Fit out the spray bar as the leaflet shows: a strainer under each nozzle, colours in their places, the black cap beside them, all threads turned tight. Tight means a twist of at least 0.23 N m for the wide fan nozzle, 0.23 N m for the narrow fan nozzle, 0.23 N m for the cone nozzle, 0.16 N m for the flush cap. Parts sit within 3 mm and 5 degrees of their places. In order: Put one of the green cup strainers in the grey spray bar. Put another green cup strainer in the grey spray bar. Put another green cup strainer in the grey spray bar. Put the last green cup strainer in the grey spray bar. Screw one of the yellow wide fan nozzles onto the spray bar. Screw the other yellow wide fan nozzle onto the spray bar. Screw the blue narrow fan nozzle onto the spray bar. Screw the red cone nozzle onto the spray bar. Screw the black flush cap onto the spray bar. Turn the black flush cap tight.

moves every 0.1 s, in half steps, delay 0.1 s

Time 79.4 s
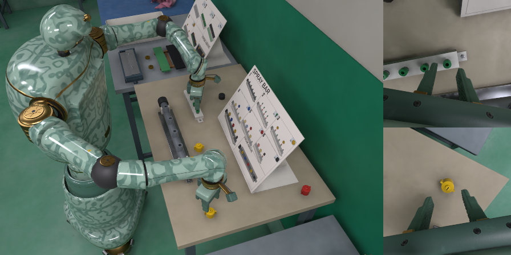C547 R511746383499600500443499418052e441681371 L502746509500600500486500401035e465681570

R498508502500498498500
hold
hold
hold
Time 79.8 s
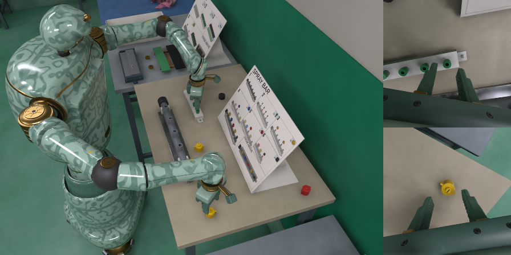C547 R511747383500600500444500417052e440681370 L502746509500600500486500401035e465681570

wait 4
L498518500
L496538500
R500498500 L496542500
L498532502
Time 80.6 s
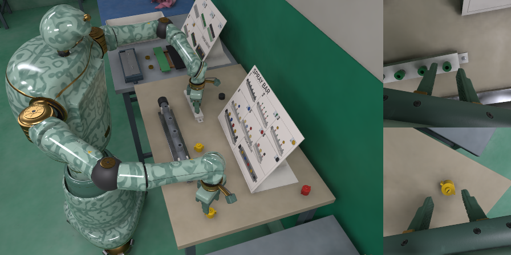C547 R511747383500600500443500418052e440681370 L501753508500600500486500401035e465684570

L498518502
R498498500
hold
L500498500500500500477
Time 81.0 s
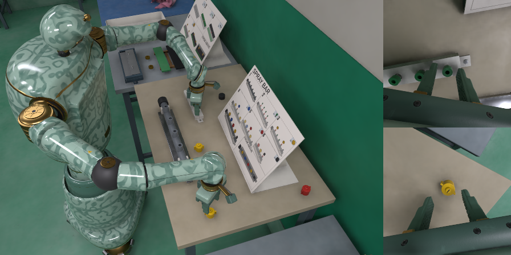C547 R511747383500600500443500418052e440681370 L501755509500600500486500401035e465686570

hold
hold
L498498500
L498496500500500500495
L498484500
